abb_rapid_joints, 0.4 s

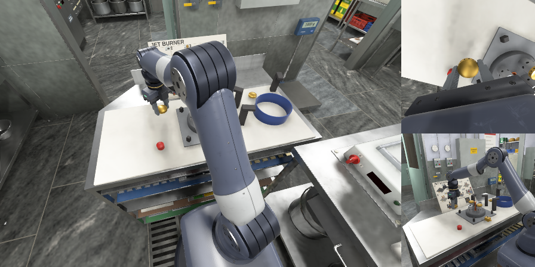R joints -18 41 63 0 76 -18, 569 171 141, 0 1 -100, 59 -80 0, 45. Torso joints 479. Base. Head -14 52. Camera 14 136 647, 60 -15 -79, -24 -97 0
MoveAbsJ [-18.4,41.2,63.1,0.4,75.5,-18.1], vmax, fine, tool0;
g_MoveTo 45.0;
Set_torso [478.9];
Set_base [0.0,0.0,0.0];
Set_head [-14.0,52.1];

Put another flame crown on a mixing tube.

MoveAbsJ [-8.6,36.7,70.5,0.3,72.7,-27.9], vmax, fine, tool0;
g_MoveTo 35.2;
